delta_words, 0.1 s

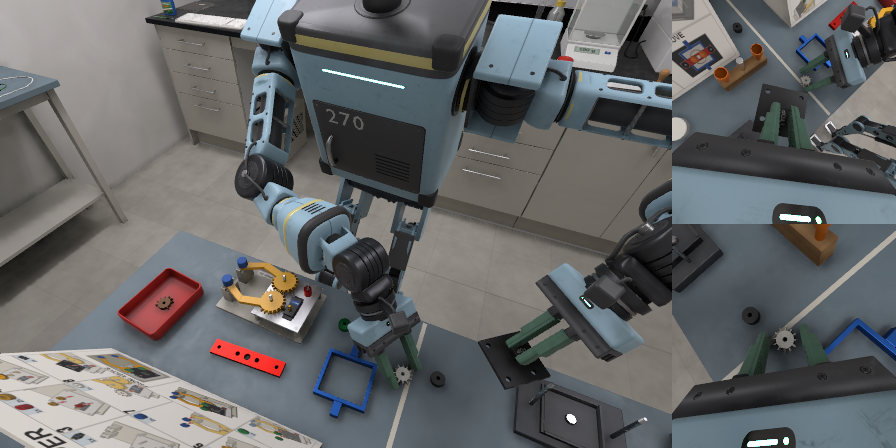R 120 602 254, 37 78 -51, -81 0 -59, 43. L 262 463 227, -61 77 -16, -24 1 97, 13. Base. Camera 618, 0 70 72, 100 -1 0

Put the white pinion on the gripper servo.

R tipaway 0 close 40 L right 0 close 13 B500500500
